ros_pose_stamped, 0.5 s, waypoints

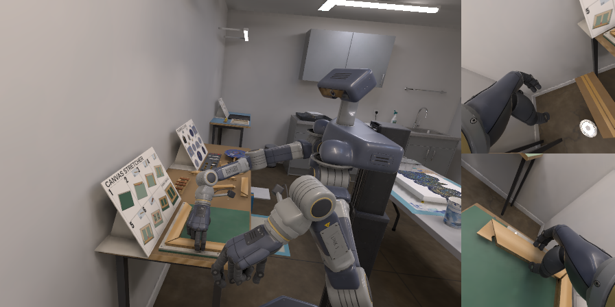R 461 262 32, -1 3 -100, -18 98 3, 34, tips 15 19 124, 24 68 125, 6 69 125, -10 43 56, -22 42 51. L 270 553 212, 1 0 -100, -92 -39 -1, 58, tips 15 -10 125, 23 -83 125, 7 -83 125, -10 -40 66, -22 -39 59. Base. Camera 216 972 626, 22 -93 -31, -96 -26 9
right_pose: {position: {x: 0.4606, y: 0.2620, z: 0.0318}, orientation: {x: 0.093, y: -0.996, z: -0.014, w: 0.002}}
right_gripper: {position: 0.0344}
right_thumb: {thumb_x: 0.0147, thumb_y: 0.0190, thumb_z: 0.1242}
right_index: {index_x: 0.0238, index_y: 0.0683, index_z: 0.1253}
right_middle: {middle_x: 0.0058, middle_y: 0.0686, middle_z: 0.1246}
right_ring: {ring_x: -0.0100, ring_y: 0.0433, ring_z: 0.0559}
right_little: {little_x: -0.0217, little_y: 0.0417, little_z: 0.0512}
left_pose: {position: {x: 0.2697, y: 0.5529, z: 0.2124}, orientation: {x: -0.833, y: 0.553, z: -0.004, w: 0.001}}
left_gripper: {position: 0.0580}
left_thumb: {thumb_x: 0.0153, thumb_y: -0.0101, thumb_z: 0.1246}
left_index: {index_x: 0.0232, index_y: -0.0829, index_z: 0.1255}
left_middle: {middle_x: 0.0066, middle_y: -0.0832, middle_z: 0.1254}
left_ring: {ring_x: -0.0099, ring_y: -0.0401, ring_z: 0.0661}
left_little: {little_x: -0.0215, little_y: -0.0388, little_z: 0.0595}
base: {forward: 0.0000, left: 0.0000, turn_left: 0.000}

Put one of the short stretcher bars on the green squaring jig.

right_pose: {position: {x: 0.4673, y: 0.2645, z: 0.0320}, orientation: {x: 0.093, y: -0.996, z: -0.016, w: 0.000}}
right_gripper: {position: 0.0197}
right_thumb: {thumb_x: 0.0158, thumb_y: 0.0440, thumb_z: 0.1182}
right_index: {index_x: 0.0221, index_y: 0.0572, index_z: 0.1223}
right_middle: {middle_x: 0.0058, middle_y: 0.0595, middle_z: 0.1216}
right_ring: {ring_x: -0.0101, ring_y: 0.0436, ring_z: 0.0556}
right_little: {little_x: -0.0214, little_y: 0.0417, little_z: 0.0512}
left_pose: {position: {x: 0.2700, y: 0.5530, z: 0.2123}, orientation: {x: -0.833, y: 0.553, z: -0.004, w: 0.001}}
left_gripper: {position: 0.0585}
left_thumb: {thumb_x: 0.0152, thumb_y: -0.0103, thumb_z: 0.1246}
left_index: {index_x: 0.0232, index_y: -0.0831, index_z: 0.1255}
left_middle: {middle_x: 0.0066, middle_y: -0.0834, middle_z: 0.1254}
left_ring: {ring_x: -0.0099, ring_y: -0.0401, ring_z: 0.0662}
left_little: {little_x: -0.0213, little_y: -0.0388, little_z: 0.0595}
base: {forward: 0.0000, left: 0.0001, turn_left: 0.000}
